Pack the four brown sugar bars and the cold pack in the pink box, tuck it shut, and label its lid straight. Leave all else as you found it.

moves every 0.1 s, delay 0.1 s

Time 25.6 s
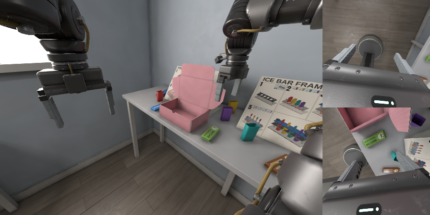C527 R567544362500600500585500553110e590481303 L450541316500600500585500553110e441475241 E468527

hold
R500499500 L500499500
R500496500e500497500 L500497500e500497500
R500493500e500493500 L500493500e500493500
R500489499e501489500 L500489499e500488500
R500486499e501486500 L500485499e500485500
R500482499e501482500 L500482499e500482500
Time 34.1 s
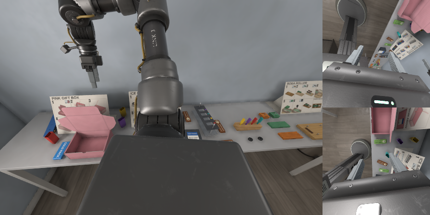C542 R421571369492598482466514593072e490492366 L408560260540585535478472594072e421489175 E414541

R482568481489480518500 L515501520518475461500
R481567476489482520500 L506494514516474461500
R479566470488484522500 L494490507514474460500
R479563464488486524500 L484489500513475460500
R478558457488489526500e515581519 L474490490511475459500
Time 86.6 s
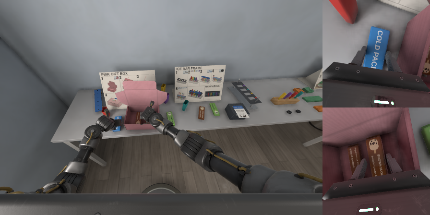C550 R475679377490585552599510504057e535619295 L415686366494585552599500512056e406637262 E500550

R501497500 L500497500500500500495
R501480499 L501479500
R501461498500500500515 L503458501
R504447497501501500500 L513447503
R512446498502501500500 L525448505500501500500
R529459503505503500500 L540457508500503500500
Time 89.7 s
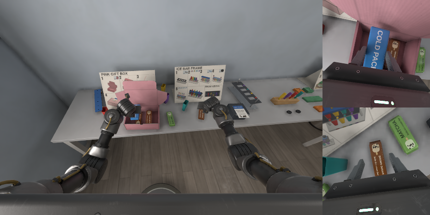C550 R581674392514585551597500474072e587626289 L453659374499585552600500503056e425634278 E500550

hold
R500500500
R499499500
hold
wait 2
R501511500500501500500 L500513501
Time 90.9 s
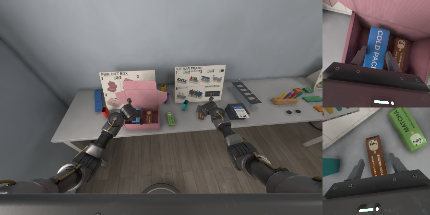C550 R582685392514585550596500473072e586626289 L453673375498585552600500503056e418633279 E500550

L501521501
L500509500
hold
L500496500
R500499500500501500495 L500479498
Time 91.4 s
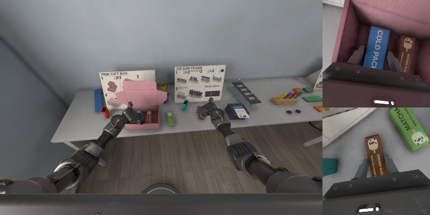C550 R582686392514585550596500473046e586626289 L453680376498585552600500503067e415631281 E500550

L501459497
L500447494502500499500
R500496499 L498449491504501497500
R500479499e506499499 L494469486508502493500
R497460499500499500500 L490488481512502490500
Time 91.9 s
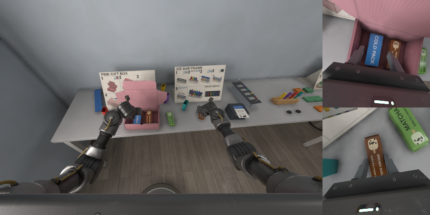C550 R582685392514585550596500472046e586626289 L453661373501583555600497502067e420634278 E500550

R489447498 L484500477516502489500
R477447494500498500500 L479499475518501490500
R464455491500497500500 L474494474519501493500
R455465488500496500500 L471489473520500495500
R448475486500496500500 L468482472521498499500
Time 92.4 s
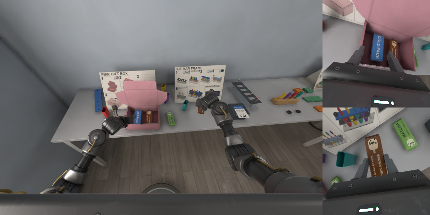C550 R573663390513585551597500476046e585627288 L444659363514565575598482497067e406638256 E500550

R446480486500496500500 L466478471521497501500
R444485486500495500500 L464473470520496504500
R442489486500495500500 L462471469520496506500
R441495485500495500500 L463468468520496507500
R441498485500495500500 L463466468519496508500
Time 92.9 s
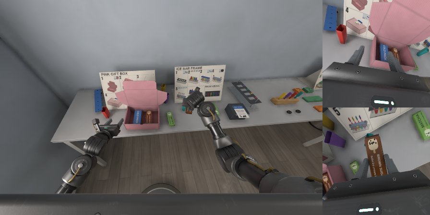C550 R546655383509585552598500483046e574629288 L428647348508538592599488496067e394636229 E500550

R442501485500495500500 L466466469518495509500
R442501485500495500500 L471469472515496509500
R442502485500495500500 L481480482510497506500
R442502485500495501500
R442502485500495501500 L498499500
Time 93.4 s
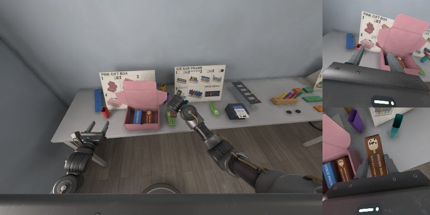C550 R518655376506585552600499490046e566628291 L415634336500516599600500500067e390630209 E500550

R441501486500495501500
R442501485499495500500
R442501485500495500500
R441502487500495500500 L500500499
R445503493500495500500
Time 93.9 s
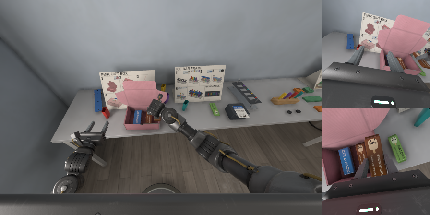C550 R490656369501585552600500498046e553624295 L414634336500515599600500500067e391630208 E500550

R457506510500496500500
R473508525500497501500
R489506523
R497503511
R501500502
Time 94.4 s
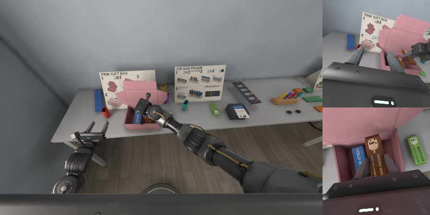C550 R475659374498585552600500503046e538616299 L415634336500515599600500500067e391630208 E500550

hold
hold
hold
Re501498503
L500500500
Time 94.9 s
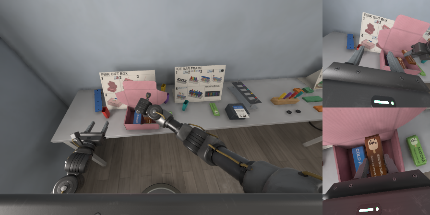C550 R475659374498585552600500503046e538616300 L414634336500515599600500500067e391630208 E500550

R501500501
hold
R500500500
hold
hold
R500510501 L501501515498507501477
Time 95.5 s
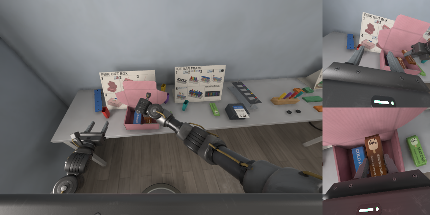C550 R475659375498585552600500503046e538615301 L414634336500515599600500500067e391630208 E500550

R501521503 L501502530495513502500
R500529504 L500502541494518503500
R499530505 L499504542493518503500
R499528504 L500504541492519503500
R501525503500500500512 L501503540492519504500
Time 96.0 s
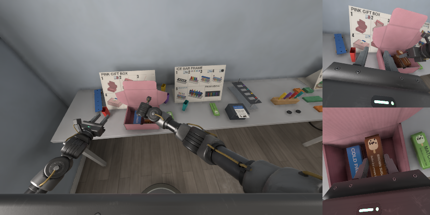C550 R475670376498585552600500503046e538615300 L415635351521523595597503478044e374623224 E500550

R501516501 L501502538492519504500
L501503538492519503500
L500503539492519503500
L499504540492519503500
L499503539493518503500
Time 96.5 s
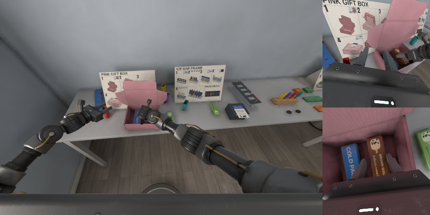C550 R475676377498585552600500503058e535614300 L415636370547536581586503449044e362610251 E500550

L500502538493518503500
L500502535493518504500
R500496500 L499501532493516503500
R500479499 L499500521495510502500
R501459497500500500487 L500499509498504501500
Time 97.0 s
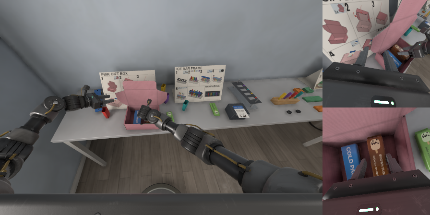C550 R475675377498585552600500503058e535614300 L414638387565546560568500427044e366600280 E500550

R504444497502497501500
R509440499504494502500 L500499498
R517443505506490503500
R523448510508486504500
R527459514509484504500e529512495
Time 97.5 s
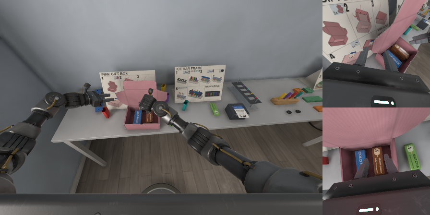C550 R479649378491582556599503513045e543617301 L414637388566547559567500425044e368598285 E500550

R528470514510483504500e527513492
R527481513510482505500e526513490
R527488511510482505500
R527494511511482505500
R527498511510483505500
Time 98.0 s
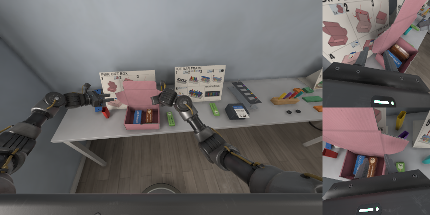C550 R492637383467571563591506541045e556623297 L414637388566547559567500426044e368598285 E500550

R528500512510483506500
R528500512510482506500
R528500511510482505500
R527500510510483505500
R526500510510483505500
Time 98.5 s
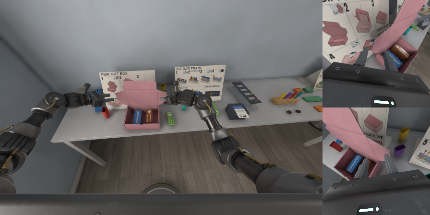C550 R505637389444556560575504566045e570625295 L414638388566547559567500426044e368598285 E500550

R524501508509484505500
R516499505506490503500
R507499502
hold
R500500500500500500500
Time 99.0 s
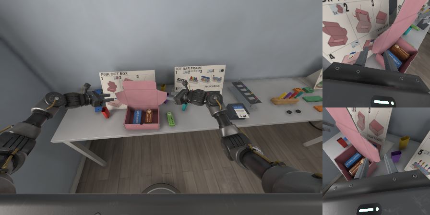C550 R512637391431547555562500579045e580621297 L414638388566547559567500426044e368598285 E500550

hold
hold
hold
hold
hold
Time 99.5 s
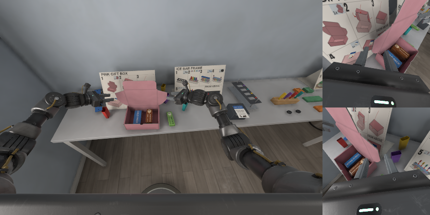C550 R512637392431547555562500579045e580621297 L414638388566547559567500426044e368598285 E500550

R499499499 L500499499
hold
R500500499
hold
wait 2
Re506497502
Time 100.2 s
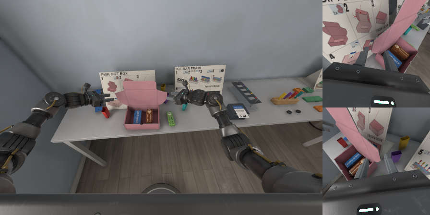C550 R512637391431547555562500579045e580621297 L414637388566547559567500426044e368598285 E500550

Re516493504
Re523489506
Re524486507
Re523484507
Re523483508
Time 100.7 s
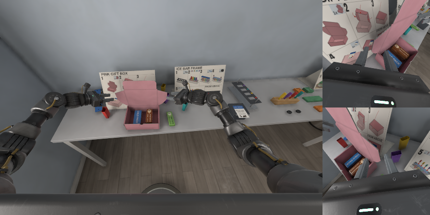C550 R512637391431547555562500579045e587618299 L414637388566547559567500426044e368598285 E500550

Re521483508
hold
hold
hold
L510506509
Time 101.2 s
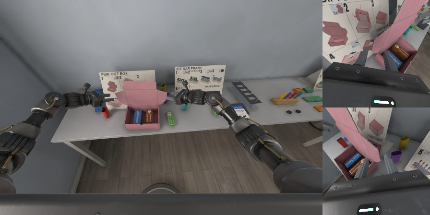C550 R512637391431547555562500579045e594612302 L414637388566547559567500426044e368598285 E500550

R498501501 L520513518500501500494
R489508509 L528518523
R480515517500501500494 L526517521
R472518517 L520512510500495500500
R472515511500503500500 L511505498500489500500
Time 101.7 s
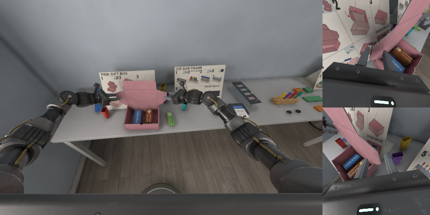C550 R507641395431547555562500578044e589612303 L423644396566547558566500425038e376600292 E500550

R481508501500509500500 L504500490500484500500
R491502493500516500500 L502498489500481500500
R499500491500521500500e495523478 L503498491500480500500
R500499492500522500500 L505498493500480500500
R498500493500522500500 L505499495501481500500
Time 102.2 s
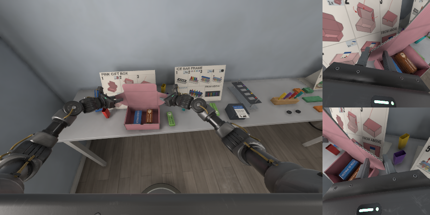C550 R502644396442547566575500566039e582618301 L426644393550547573583500444038e376610282 E500550

R496500493501522501500 L505500494501481499500
R494500492501521501497 L506500494501481499500
R492499491500521501500 L507500493500481499490
R491499491500521501500 L511499492500482500500
R489500490500521500491 L514500490500482500500
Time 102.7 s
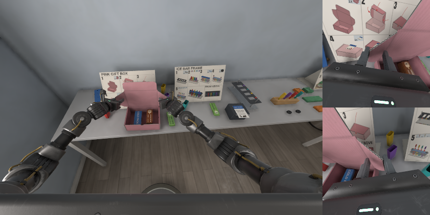C550 R501644392472547584595500532037e574626293 L427644390520547586597500477033e381619274 E500550

R485501486500519500500 L519501488500484500500
R480501484500516500480e462491511 L523501487500487500480
R479500486500515500500e460488512 L521501491500488500500
R484500492500515500500 L516501495500487500500
R490499496500511500500 L510500498
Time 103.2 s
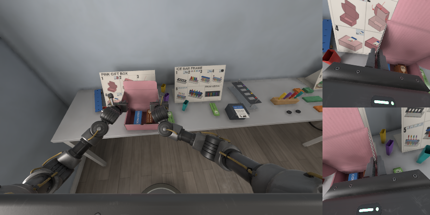C550 R493644386496547588600500504008e557623296 L435644384499547588600500501009e393628271 E500550

L505500499500496500500
hold
R499499499500500500492 L501500500501500500491
hold
hold
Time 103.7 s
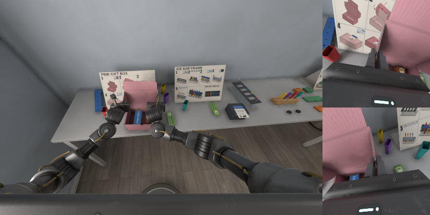C550 R491644385503547588600500497008e549621298 L436644384494547588600499507009e397630272 E500550

R499499500
hold
Re505497505
Re508493509
R499500499501499500500e510492510 L500500499
R499504492505499500500e505499501 L501505493505500500500
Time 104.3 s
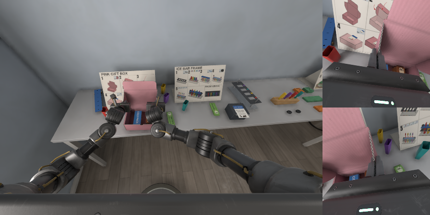C550 R491644385503547588600500497002e550620299 L436644384494547588600500507002e397630272 E500550

R500509484511500501500 L501510485510500500500e496505484
R500514479514500501500 L501514479513500500500e497509477
R500517479512499501500 L501517479512500499500e499509476
R500520481511499501500 L501521481511500499500
R500524482510500501500 L501524483510500499500
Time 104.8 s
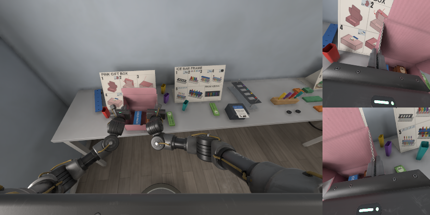C550 R492648379502528596600502497003e550622297 L436648377494527596600498507003e397633265 E500550

R500526484510500501500 L501526485510501499500
R500528487510500501500 L501527487510501499500
R500529490510499501500 L501529490510501500500
R500528492509499501500e478507480 L501528492509500499500
R500521496505499500500e485503488 L501521496505501499500
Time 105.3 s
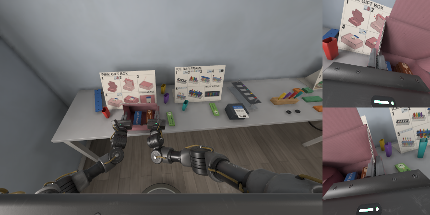C550 R492658372502505600600504498003e543628287 L436658371494505600600497506003e401637257 E500550

hold
hold
hold
R500505502497500500516
hold
hold
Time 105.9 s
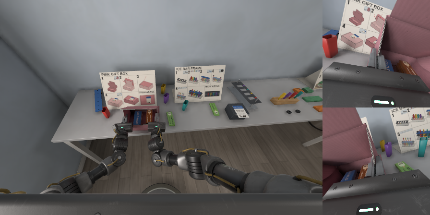C550 R492661371501500600600503499006e538629283 L436661369494500600600496506002e404638255 E500550

hold
R500500498
R500498481
R502495464499498500500e522514485
R510489465497493498500e547517489
